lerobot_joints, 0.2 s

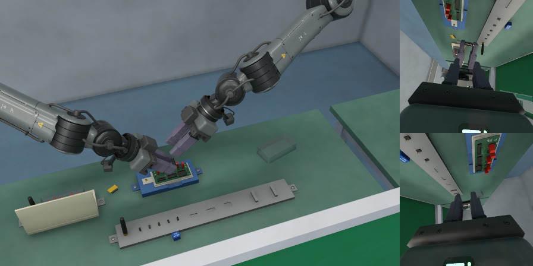R joints 20 41 -70 102 -35 -12 21, 280 -16 137, 0 71 -71, -100 0 0, 22. L joints 26 44 -72 113 -37 -17 32, 280 3 201, 0 -71 -71, 100 0 0, 32. Torso joints 653. Base. Camera 999 -158 969, -68 22 -70, 31 95 -1
{"right_j1.pos": 19.9, "right_j2.pos": 41.1, "right_j3.pos": -70.2, "right_j4.pos": 101.7, "right_j5.pos": -34.6, "right_j6.pos": -11.7, "right_j7.pos": 21.5, "right_grip.pos": 24, "left_j1.pos": 26.0, "left_j2.pos": 44.0, "left_j3.pos": -72.5, "left_j4.pos": 112.9, "left_j5.pos": -37.4, "left_j6.pos": -16.6, "left_j7.pos": 32.0, "left_grip.pos": 34, "t1.pos": 652.8, "forward.pos": 0.0, "left.pos": 0.0, "turn_left.pos": 0.0}

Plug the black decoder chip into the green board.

{"right_j1.pos": 19.9, "right_j2.pos": 41.1, "right_j3.pos": -70.2, "right_j4.pos": 101.7, "right_j5.pos": -34.6, "right_j6.pos": -11.7, "right_j7.pos": 21.4, "right_grip.pos": 21, "left_j1.pos": 25.2, "left_j2.pos": 43.9, "left_j3.pos": -72.8, "left_j4.pos": 110.9, "left_j5.pos": -36.2, "left_j6.pos": -15.5, "left_j7.pos": 30.0, "left_grip.pos": 34, "t1.pos": 652.8, "forward.pos": 0.0, "left.pos": 0.1, "turn_left.pos": 0.0}
